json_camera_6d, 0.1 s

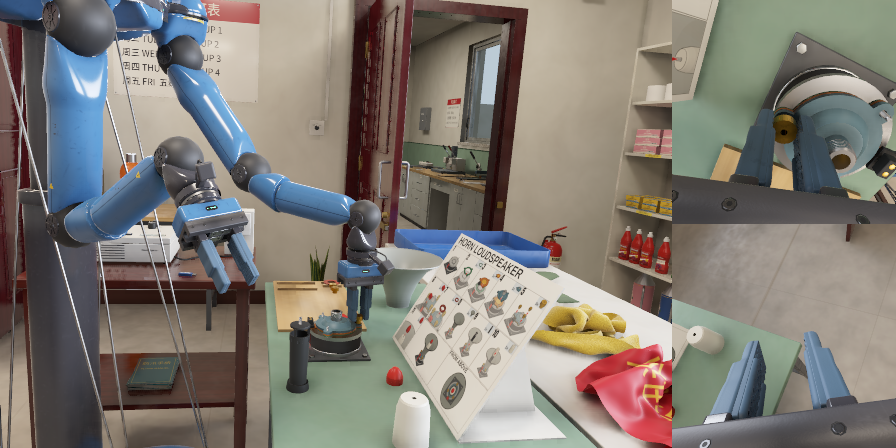R -143 77 740, 48 80 -37, -77 18 -61, 35. L 51 204 1172, -5 98 19, -92 3 -39, 20. Base. Camera 493, 5 -98 -18
{"right": {"position": [-0.143, 0.077, 0.740], "rotation": [0.420, -0.573, -0.704, -0.773, 0.181, -0.609], "gripper": 0.035}, "left": {"position": [0.051, 0.204, 1.172], "rotation": [0.389, 0.190, -0.901, -0.920, 0.032, -0.391], "gripper": 0.020}, "base": [0.000, 0.000, 0.000]}

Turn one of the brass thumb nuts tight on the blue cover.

{"right": {"position": [-0.142, 0.077, 0.740], "rotation": [0.420, -0.573, -0.704, -0.772, 0.181, -0.609], "gripper": 0.035}, "left": {"position": [0.050, 0.204, 1.172], "rotation": [0.388, 0.190, -0.902, -0.921, 0.032, -0.389], "gripper": 0.010}, "base": [0.000, 0.000, 0.000]}
